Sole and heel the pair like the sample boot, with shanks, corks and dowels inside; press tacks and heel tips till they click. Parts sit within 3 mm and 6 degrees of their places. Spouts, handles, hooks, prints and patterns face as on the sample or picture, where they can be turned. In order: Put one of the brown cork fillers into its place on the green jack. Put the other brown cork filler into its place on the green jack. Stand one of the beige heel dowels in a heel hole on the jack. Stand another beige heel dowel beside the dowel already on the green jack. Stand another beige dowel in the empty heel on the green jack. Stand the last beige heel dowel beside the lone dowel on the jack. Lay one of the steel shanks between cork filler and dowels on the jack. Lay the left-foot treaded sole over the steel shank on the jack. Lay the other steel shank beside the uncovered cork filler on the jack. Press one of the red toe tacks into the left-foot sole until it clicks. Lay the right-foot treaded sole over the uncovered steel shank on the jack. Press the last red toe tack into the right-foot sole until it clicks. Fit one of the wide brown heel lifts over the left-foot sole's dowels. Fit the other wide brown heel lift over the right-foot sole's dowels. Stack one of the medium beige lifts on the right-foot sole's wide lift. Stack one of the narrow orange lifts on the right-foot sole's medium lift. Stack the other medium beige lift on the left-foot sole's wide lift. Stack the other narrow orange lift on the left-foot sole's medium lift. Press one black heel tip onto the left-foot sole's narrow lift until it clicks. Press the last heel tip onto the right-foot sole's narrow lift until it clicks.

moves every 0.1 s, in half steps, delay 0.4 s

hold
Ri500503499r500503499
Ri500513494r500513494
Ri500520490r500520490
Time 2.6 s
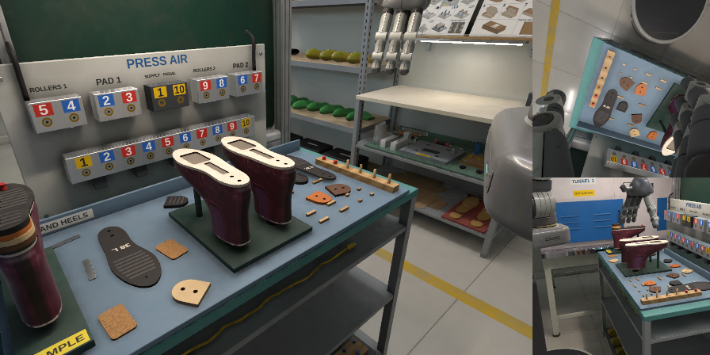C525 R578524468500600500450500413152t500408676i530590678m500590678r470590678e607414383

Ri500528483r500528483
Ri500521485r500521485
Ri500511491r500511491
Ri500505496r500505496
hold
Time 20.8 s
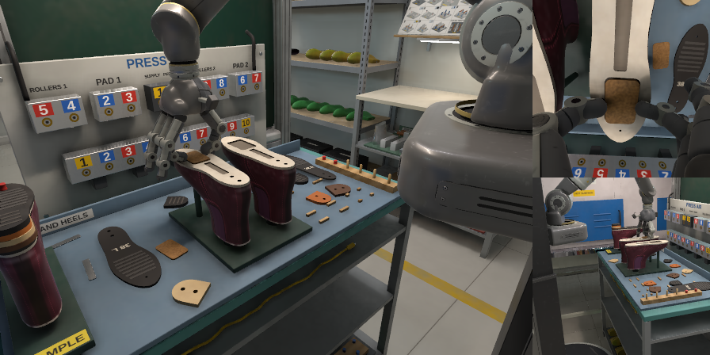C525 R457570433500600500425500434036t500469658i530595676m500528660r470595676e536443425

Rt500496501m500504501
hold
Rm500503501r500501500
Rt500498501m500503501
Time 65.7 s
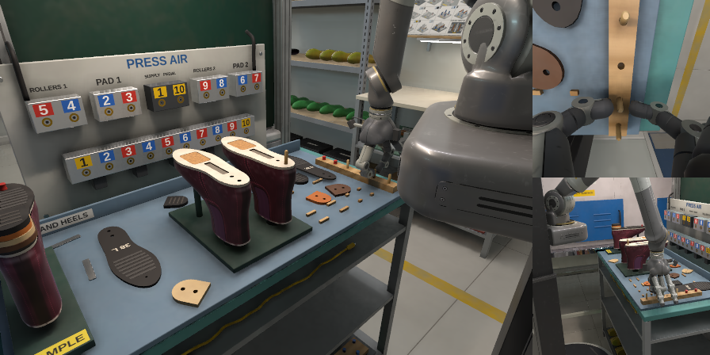C525 R579608487504600504576494565019t500478658i530624657m500520660r470624657e571449443

Rm500496500
Rt500504500m500496501
Rt500503500m500496500
Rt500503500m500495500
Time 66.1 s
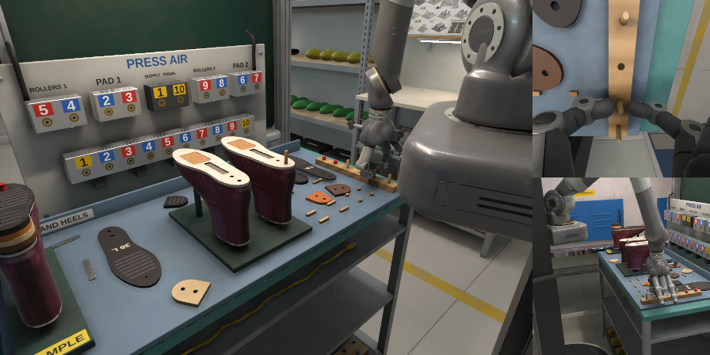C525 R579608487504600504576494565015t500480658i530624657m500518660r470624657e571449443

Rt500504500m500495500
Rt500502498i500499501m500495497r500499501
Rt500508494i500494505m500486491r500494505
Rt500513490i500493506m500477483r500493506
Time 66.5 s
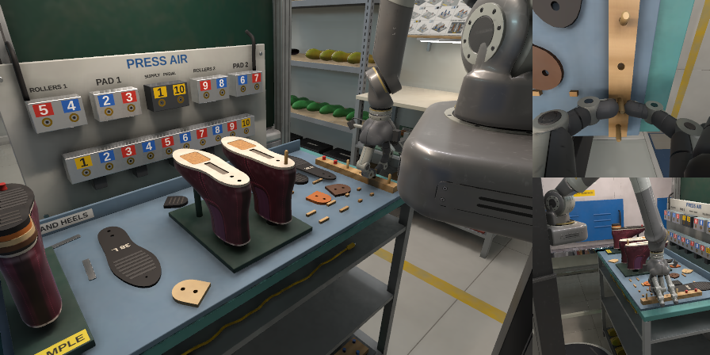C525 R579608487504600504576494565006t500485658i530624657m500514660r470624657e571449443

Rt500515490i500492506m500476483r500492506
Rt500515490i500492506m500476484r500492506
Ri500492506r500492506
Ri500492505r500492505
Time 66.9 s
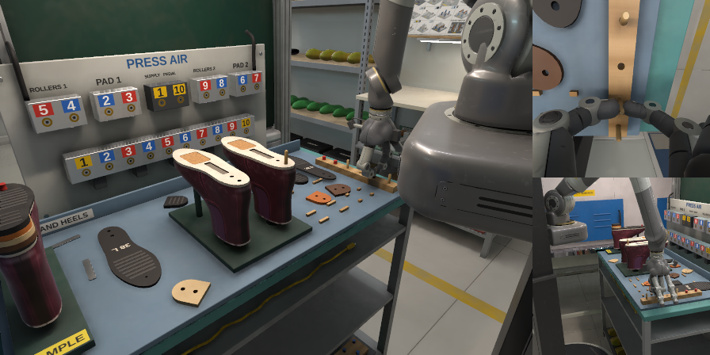C525 R579608487504600504576494565002t500486657i530621660m500512659r470621660e571449443

Ri500492505r500492505
Ri500492505r500492505
R500496500i500492505r500492505
R500492500i500492505r500492504
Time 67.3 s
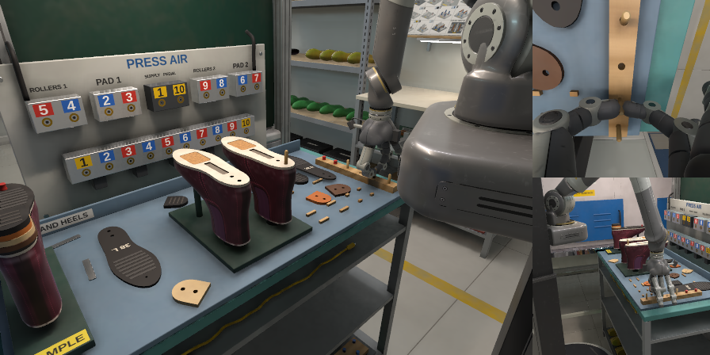C525 R579608487504600504576494565002t500486657i530612667m500511659r470612667e571449443

R502488500i500494503r500493503
R502482500
R500476500i500498501r500497502
R493466494i500497501r500498501
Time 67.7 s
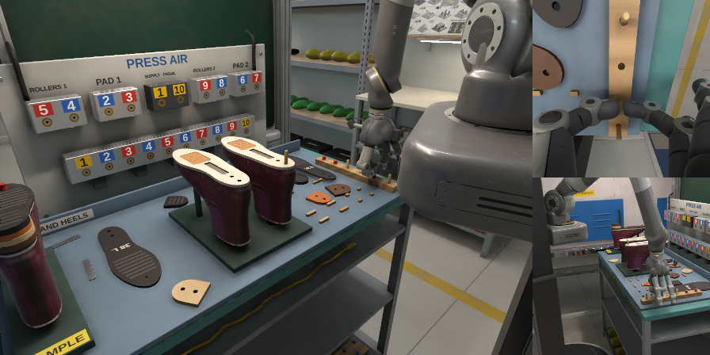C525 R579607487504600504576494565002t500487657i530602673m500511659r470602673e571449443

R480454486
R463444470
R444440456
R431444447
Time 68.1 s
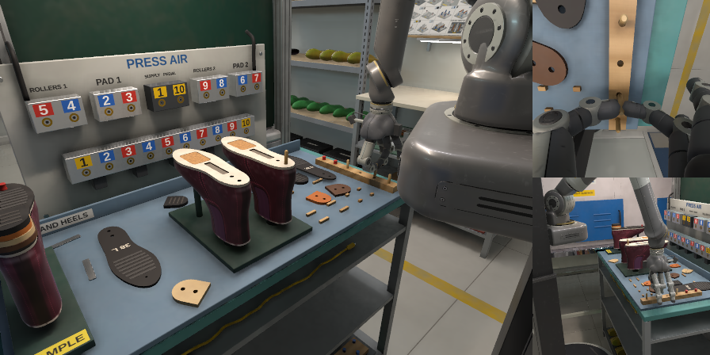C525 R579603487504600504576494565001t500487657i530597675m500511659r470596676e571446440

R426448444
R424452442
R423454439
R423454439
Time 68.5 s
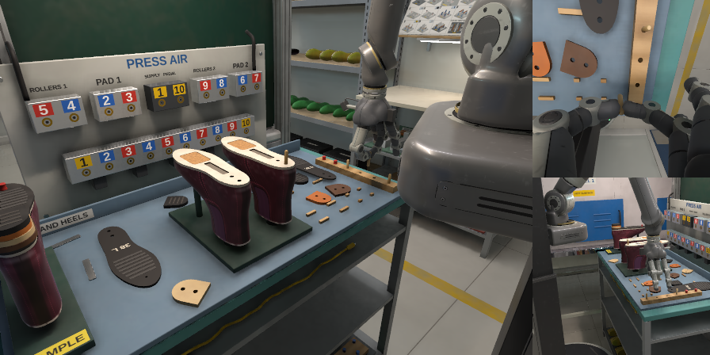C525 R569590479504600504576494565001t500487657i530594676m500511659r470595676e566436431

R423456439
R423458439e483470435
R422456441e491474437
R421456439e493476437
